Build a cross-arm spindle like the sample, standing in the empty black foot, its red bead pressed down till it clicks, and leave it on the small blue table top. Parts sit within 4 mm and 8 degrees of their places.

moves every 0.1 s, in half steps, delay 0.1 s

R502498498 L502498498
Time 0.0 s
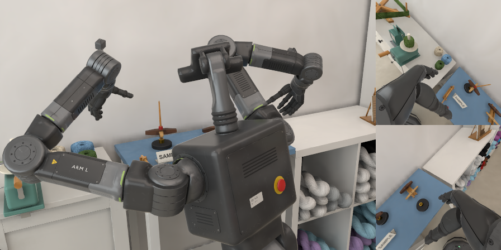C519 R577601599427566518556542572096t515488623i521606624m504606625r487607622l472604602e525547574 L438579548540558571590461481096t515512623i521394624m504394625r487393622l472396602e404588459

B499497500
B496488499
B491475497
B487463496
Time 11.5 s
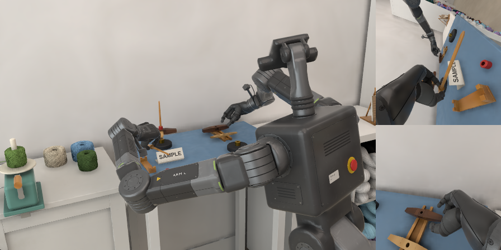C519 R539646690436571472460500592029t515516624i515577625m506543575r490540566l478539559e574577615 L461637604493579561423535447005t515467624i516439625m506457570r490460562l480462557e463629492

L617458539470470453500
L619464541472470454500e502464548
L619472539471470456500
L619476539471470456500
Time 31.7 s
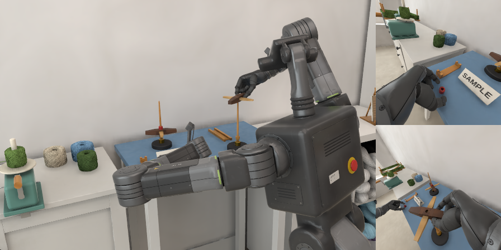C519 R551602640458568440419502559008t515530624i515563626m506544570r490540562l480536558e594536588 L475654579494572569600500509022t515479624i515427625m506457574r490459566l478461559e459619484

R502546498 L502502502t500497500i500505500
R502558498e476524526 Li500505500
R502570498e469530532 Lt500497500i500505500
R502578498e467538536 Lt500497500i500505500
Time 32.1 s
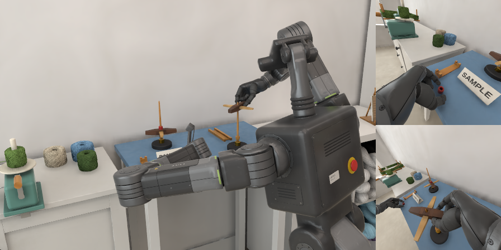C519 R551612640457567440419502559008t515530624i515563626m506544570r490540562l480535559e591539591 L475654580494572569600501509016t516476624i515433625m506457574r490459566l478461559e460620485

R502580498e471540538 Lt499497500i500505500
R502578500e469544536 Lt499497500i500505500
R502570500 Lt499497500i500505500
R504564498 Lt500496500i500506500
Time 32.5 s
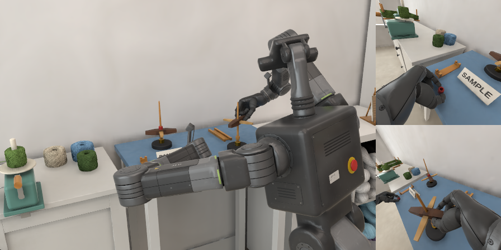C519 R551628640457567440419501559008t515530624i515563626m506544570r490540562l480535559e585546598 L475654580494572569600501509010t515473624i516439626m506457574r490459566l478461559e460620485

R502552498 Lt500496500i501506500
R502538498 Lt500499500i500502499
R500528498 Lt500496499i501506498m500500499r500500499
Lt501491497i502509496m500500497r500500497l501500497
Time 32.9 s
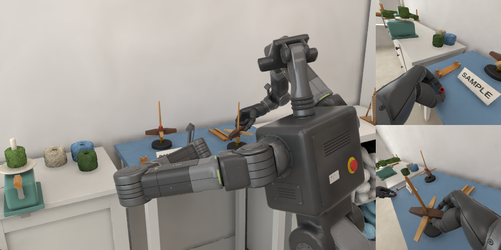C519 R551638640457567440419501559008t515530624i515563626m506544570r490540562l480535559e583553604 L475654580494572569600501509008t515472624i516442626m506457574r490459566l478461559e460620485

R502504498 Lt501490497i502510496
Lt501489498m500500497r500500497
Lt501491498i501508498m500500497r500500497l501499498
Lt500494499i500504499m500500497l500500498
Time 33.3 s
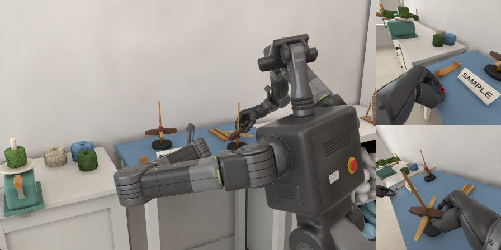C519 R551639640457567440419501559008t515530624i515563626m506544570r490540562l480535559e582554605 L475654580494572569600501509006t515471624i517444625m506456571r491459563l479461556e460620485

Lt500495499i500504499m500500497r499500497l500500498
Lr499499498l500499499
L502494498
Lr500499500
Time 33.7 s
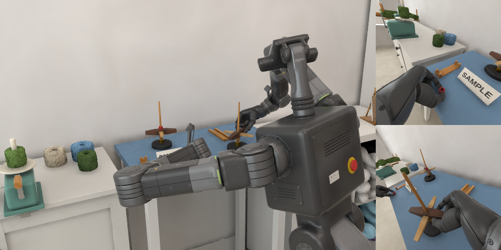C519 R552639640457567440419502559008t515530624i515563626m506544570r490540562l480535559e582554605 L475654580494572569600501509007t515471624i516443626m506456568r490459560l479460554e460620485

R502496498
L500498498
hold
hold
hold
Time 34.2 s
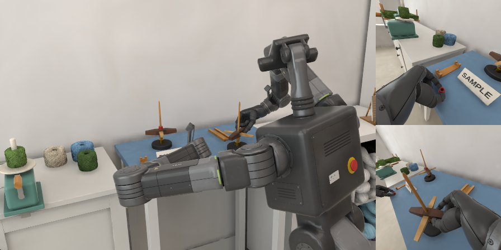C519 R552639640457567440419501559008t515530624i515563626m506544570r490540562l480535559e582553605 L475654580494572569600501509007t515471624i516443626m506456568r490459560l479459554e460620485

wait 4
Rt501506499i501494499 L502466500500504500500
Rt500501500i500499500 L508434505500512500500
Rt500499500i500501500 L525406520500528500500t501494499e494450496
Rt500498500i500501500 L545404536498544498500t501495499e494446500
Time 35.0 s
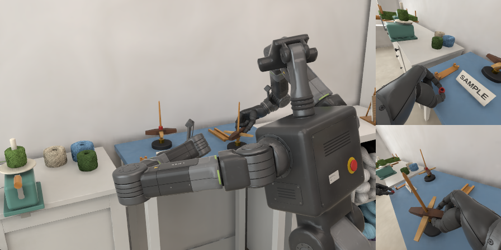C519 R552639640457567440419502559009t515529624i515564626m506544570r490540562l480535559e582553605 L475648580496572569600501506007t515471624i516443626m506456568r490458560l479459554e459617484

Rt500498500i500502500 L562406549498552498500e497448514
R502498500t500498500i500503500 L572414556500554498500t501494498i501505498e502458528
R506488506t500493500i499508499m500500502r500500501l500501500 L579418562500554498500t501493498i501506498r500500499e505462542
R513478515t500489500i499512499r500500502 L583422565500552498500t501492498i501507498m500499498l500500499e508464553
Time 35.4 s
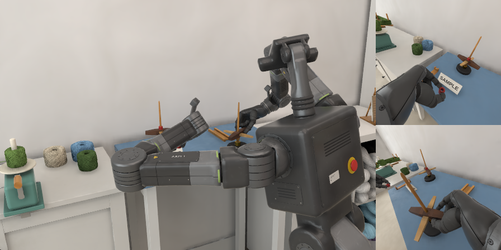C519 R552639640457567440419501559013t515527624i515566626m506544570r490540562l480535559e582553605 L487631589518573566596499474007t515471624i516443625m506456567r490458560l479459554e459607486

R522466526t500492500i500509500m500500502l499502500 L587426567500552498500t501491498i501508498r500499498l500499498e511466563
R527460534i500505500m500500502r500500502l500501500 L587430567500550500500t501490498i502509497m500500497r500499498e515470567
R533452541m500500503r500500502l500501500 L589432569500552498500i502510497m500500497r500499498l500499498e520470572
R535444545l500501500 L589436571500552498500r500499498
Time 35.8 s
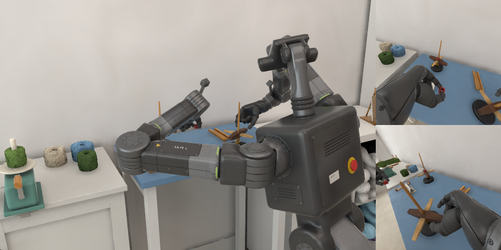C519 R555634644457567440419502559027t515518625i515577626m506543572r491540564l479537559e585552606 L504616602541573555581498442006t516470624i516443626m506455565r490458558l478459552e461600498

R535446543 L589440571502552498500t501490497
R531450539r499500501l500501500 L591442571502552498500
R526458532l500501501 L593446573500554498500
R520466526 L594452576500558498500
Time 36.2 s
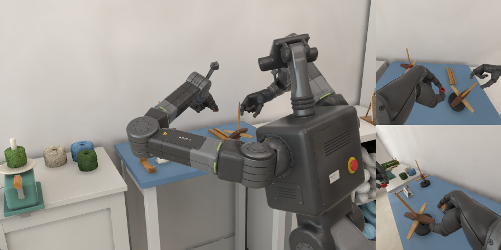C519 R561624653457567440419502559028t515517625i515577625m506543574r490540565l479538559e591551608 L522605616558573537556497417006t516470624i517443626m506455563r490457556l478458551e467596515

R513476517 L594462576500560498500
R507484509 L589476571500562498500
L568496554502554498500
L542514531502542498500
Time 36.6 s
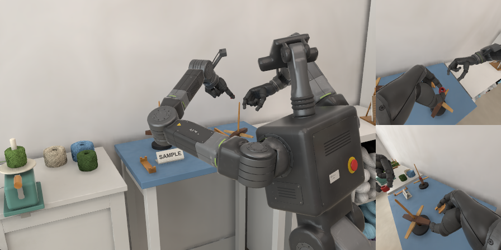C519 R564619658457567440419502559028t515517625i515577625m506543574r490540566l479539560e593550609 L541597631569572510518496402006t516470624i517443626m506455563r490457556l478458551e482595536

L517516511502524500500
Lt501493499i501507498
Lt501496499i500504498m500500501r500500501l500501501
Lm500500502r500501502l501501502
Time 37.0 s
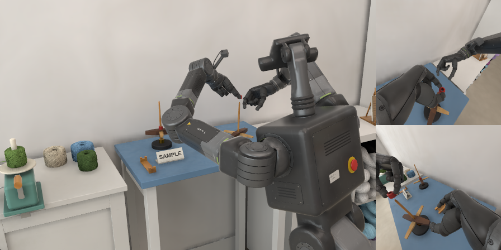C519 R564619658457567440419502559028t515517625i515577625m506543574r490540566l479539560e593550609 L546599635570572496498496400006t516470624i517443626m506455563r490457556l478458551e490598544

L500498498t500495499m500501503
L498500496502500500500m500501503r500501502l501501502
L499506492506504502500
L497508490506506504500
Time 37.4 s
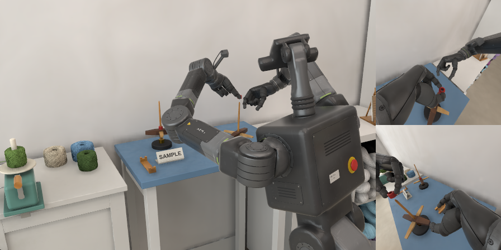C519 R564619658457567440419501559028t515517625i515577625m506543574r490540566l479539560e593550609 L547599635570572496498497400007t516471624i516443625m506456566r490458559l479459553e490598544

hold
L498504496502502502500
L500512496
L500526496e494512498
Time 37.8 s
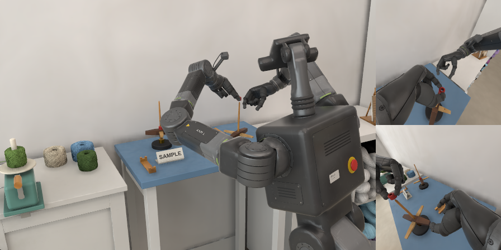C519 R564619658457567440419501559028t515517625i515577625m506543574r490540566l479539560e593550609 L546601634568573496495499400006t516471624i516443625m506456567r490458559l479460554e489599543

L500536496
L500546498
L500554498
L498562498
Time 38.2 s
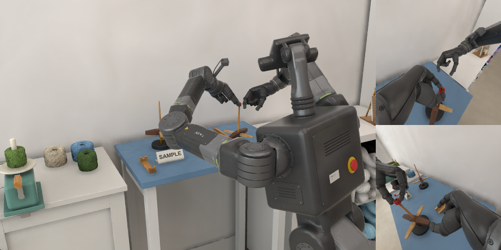C519 R564619658457567440419502559028t515517625i515577625m506543574r490540566l479539560e593550609 L546608634568573496495500400006t516471624i516443625m506456567r490458559l479460554e487603542

L498568498
L498568498
L500564498e496536494
L500556498e498530494
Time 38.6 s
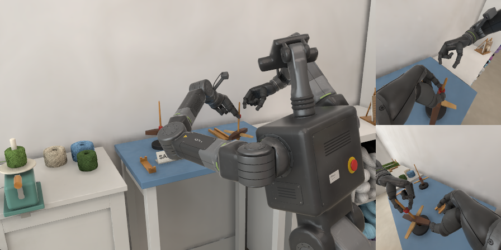C519 R564619658457567440419501559028t515517625i515577625m506543574r490540566l479539560e593550609 L546621634568573496495500400006t516471624i516443625m506456567r490458559l479460554e486612541

L500546498e500526496
L498538498e502524496
L498528498e502518498
L498518498
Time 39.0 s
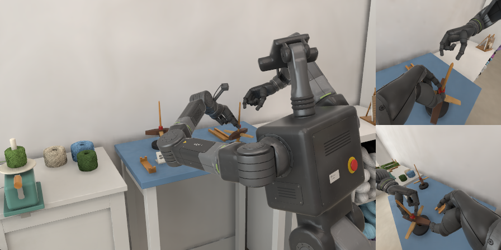C519 R564619658457567440419501559028t515517625i515577625m506543574r490540566l479539560e593550609 L546631634568573496495500400006t516471624i516443625m506456567r490458559l479460554e486617540

hold
hold
hold
hold
hold
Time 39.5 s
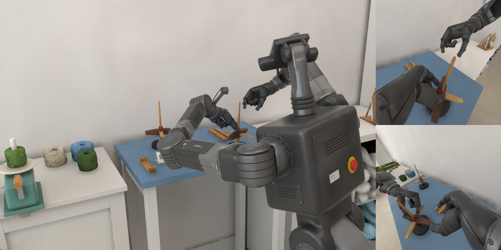C519 R564619658457567440419501559028t515517625i515577625m506543574r490540566l479539560e593550609 L546634634568574496495500400006t516471624i516443625m506456567r490458559l479460554e486618540

L500496496
hold
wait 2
L498498496500500498500t499498499i500502499
Lt499500500i500501500
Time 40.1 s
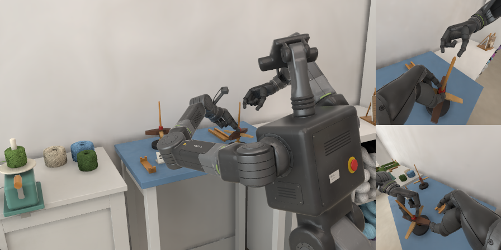C519 R564619658457567440419501559028t515517625i515577625m506543574r490540566l479539560e593550609 L546634634568574496495500400006t516471624i516443625m506456567r490458559l479460554e485618539

Lt500501500i500499500
L500496498t501502500i500498500
L502490498t501502500i500498500
L502482496502500502500t500503500i499497500
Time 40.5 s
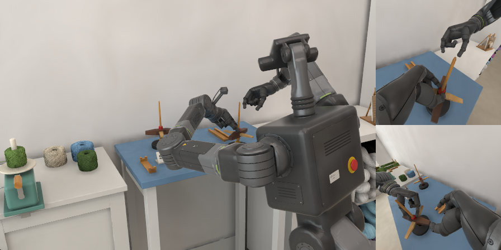C519 R564619658457567440419501559028t515517625i515577625m506543574r490540566l479539560e593550609 L545634634568573496495500400009t515472624i516441625m506456567r490458559l479460554e485619539

L500478496t500502500i499494500m500500502r500500502l500500502
L498480496t499499500m500501503
L500486498m500500505
Li500498500m500501503r500500502l500500502
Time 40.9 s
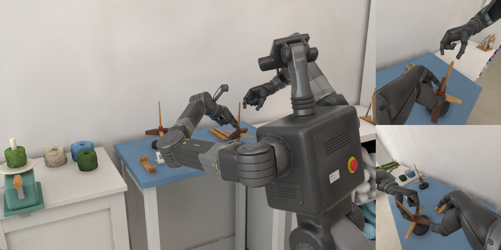C519 R564619658457567440419501559028t515517625i515577625m506543574r490540566l479539560e593550609 L545631634568574497495500400013t516475624i515436625m506457569r490458561l479460555e485617539

Lt500499500m500500502
Lm500500502r500500502l500500502
Lr499500502l500500502
L498498494t500495500i500505500r500501503l500501502
L501498492498500498500i500505500
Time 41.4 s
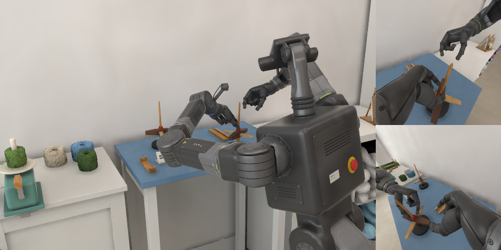C519 R564619658457567440419501559028t515517625i515577625m506543574r490540566l479539560e593550609 L546630634568574497495500400012t515473624i515434625m506457573r490458564l478460558e485617540

L501498492t500495500i500505500
Lt500495500i501505500
L500502496500500502500t500496500i501505500
L500508496t500496500i501505500
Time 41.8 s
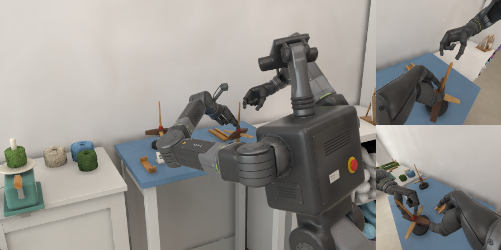C519 R564619658457567440419501559028t515517625i515577625m506543574r490540566l479539560e593550609 L546630633568573496495499400002t515466625i516441626m506457574r490459566l478461559e485617539

L500514496t499495500i500505500
L500516496i500505500
L500518498t500497499i500503499
L500524498t500493497i501508497m500500498r500500498l501500498
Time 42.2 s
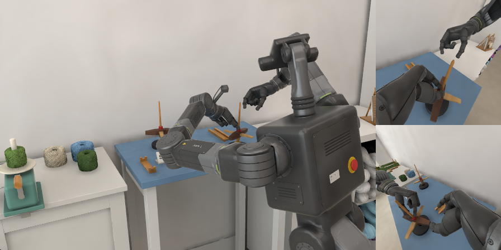C519 R564619658457567440419501559028t515517625i515577625m506543574r490540566l479539560e593550609 L546632633568573497495500400000t516464625i516444627m506457574r490459566l478461559e485618539

L502526498m500500497r500500497
L502524496t498492497m500500497l501499497
L502522496498502502500m500500497r500500497
Lt498492498m500500497r500500497l500500498
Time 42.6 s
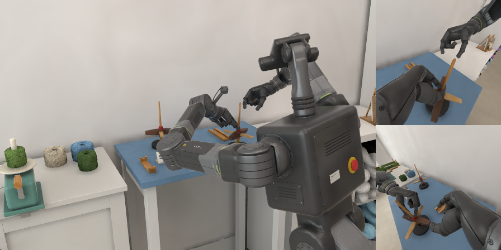C519 R564619658457567440419501559028t515517625i515577625m506543574r490540566l479539560e593551609 L546633634569573497495501400000t518464624i516445626m506457571r490459563l479460557e485619539

Lm500500497l500500498
L502520494t499494498i501505498
L502506494t499498499i500502499m500500501r500500501l500499500
L502494494t499500500i500499500m500500502l500500501
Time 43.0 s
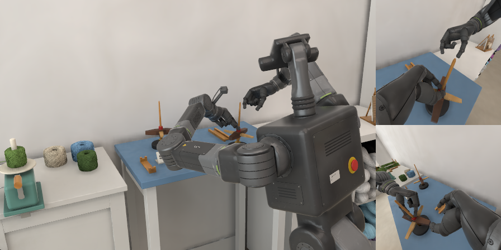C519 R564619658457567440419502559028t515517625i515577625m506543574r490540566l479539560e593551609 L545633634569573497495501400000t518465624i517445625m506457568r491460561l479460555e485619539

L502490496t499501500i499499500
Lt500502500i499498500
Lt501503500i500497500
R500496496 L494490496t500506500i499492500m500500501r500500501l500500501
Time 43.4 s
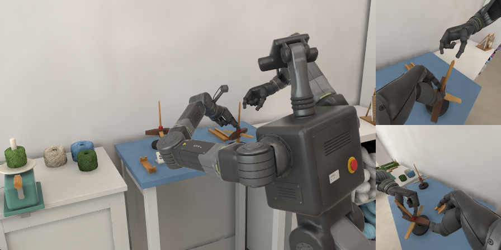C519 R564619658457567440419502559028t515517625i515577625m506543574r490540566l479539560e593550609 L546632633568573496495499400002t518467624i516443625m506457570r491460562l479460556e485618539

L474468498t498510500i499488500m500500502r500500502l500500502
L450442500t498514500i499485500m500500502e490464497
L428420502t498512500i500487500m500500502r500500502l500500502
L417410504t499507500i500492500m500500502r499500502
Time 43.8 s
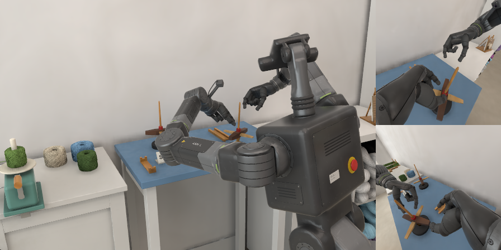C519 R564619658457567440419501559028t515517625i515577625m506543574r490540566l479539560e593550609 L539625634568573496495499400021t516479625i515429625m507457572r491460564l478460558e484615539

L428418502m500500502
L446436502l501500501
L470464500r500500501
L488484497
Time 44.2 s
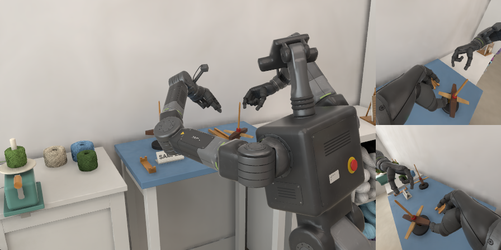C519 R564619658457567440419501559028t515517625i515577625m506543574r490540566l479539560e593550609 L526611634568573496495499400028t515483625i515423625m507457574r490460565l479460559e484606539

L498496496
Ll500501500
hold
hold
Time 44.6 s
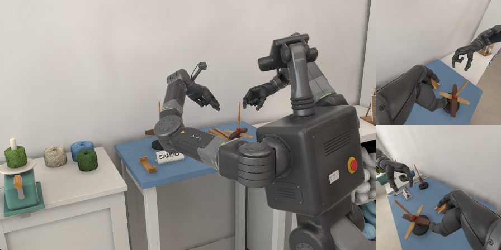C519 R564619658457567440419501559028t515517625i515577625m506543574r490540566l479539560e593550609 L525610634568573496495499400028t515483625i515423625m507457574r490460566l479461559e484604540

hold
hold
hold
hold
